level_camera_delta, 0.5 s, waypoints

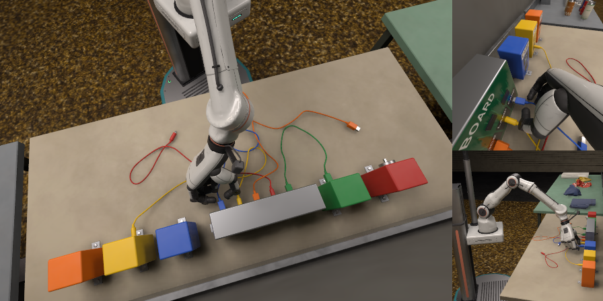R -41 663 77, 35 84 -42, -93 28 -23, 12, tips 24 43 155, 25 90 157, 9 62 105, -14 57 94, -31 55 85. Base. Camera 1510, -4 94 33, 100 4 0

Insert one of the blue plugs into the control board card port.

R500500500500500500490t500507500i501493500m500500500r500500500l500500500 B500500500
